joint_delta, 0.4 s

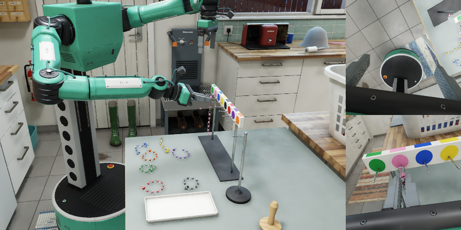R joints 69 42 -84 95 24 -16 -126, 745 -82 203, 73 62 -29, 65 -76 -1, 7. L joints 105 23 -91 79 -78 98 -124, 652 99 359, 0 0 -100, 0 -100 0, 110. Torso joints 717. Camera 1166 -1086 640, -45 78 -42, 87 50 1

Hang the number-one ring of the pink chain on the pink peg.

R499500500501499500500508
